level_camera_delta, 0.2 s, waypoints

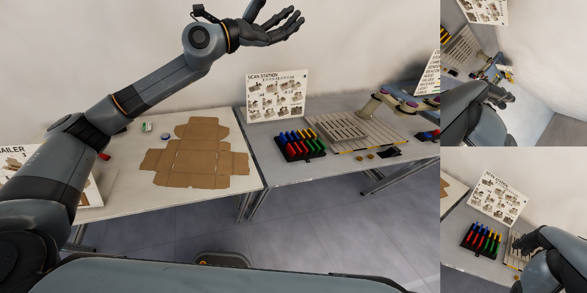R 509 207 197, 0 100 0, 6 0 100, 96, tips 17 -13 122, 29 106 123, 6 107 125, -18 107 121. L 143 29 462, 69 -72 9, -60 -63 -49, 96, tips 17 13 122, 29 -106 123, 6 -107 125, -18 -107 121. Base. Head 4 50. Camera 665, 0 76 65, 100 0 0

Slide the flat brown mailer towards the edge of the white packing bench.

R500500500 L417503561452487451500t500500500m500500500 B500500500
